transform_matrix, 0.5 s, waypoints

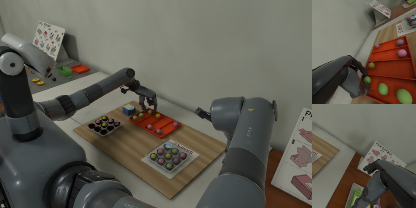R 482 -325 242, -1 0 -100, 99 -13 -1, 96, tips 17 -13 122, 29 106 123, 6 107 125, -18 107 121. L 720 312 36, 7 -11 -99, -69 72 -13, 14, tips 17 -25 124, 25 -68 125, 6 -44 75, -13 -40 66. Camera -87 -590 750, 60 63 -49, 72 -69 -1
right matrix: 0.131 0.991 -0.013 0.482 0.991 -0.131 0.005 -0.325 0.003 -0.014 -1.000 0.242; gripper: 0.096; thumb: 0.017 -0.013 0.122; index: 0.029 0.106 0.123; middle: 0.006 0.107 0.125; ring: -0.018 0.107 0.121
left matrix: -0.724 -0.687 0.067 0.720 -0.689 0.716 -0.113 0.312 0.030 -0.127 -0.991 0.036; gripper: 0.014; thumb: 0.017 -0.025 0.124; index: 0.025 -0.068 0.125; middle: 0.006 -0.044 0.075; ring: -0.013 -0.040 0.066

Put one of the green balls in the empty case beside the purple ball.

right matrix: 0.131 0.991 -0.013 0.481 0.991 -0.131 0.005 -0.326 0.003 -0.013 -1.000 0.242
left matrix: -0.724 -0.686 0.067 0.720 -0.689 0.716 -0.112 0.312 0.029 -0.128 -0.991 0.034; gripper: 0.007; thumb: 0.016 -0.030 0.124; index: 0.024 -0.061 0.125; ring: -0.013 -0.040 0.067
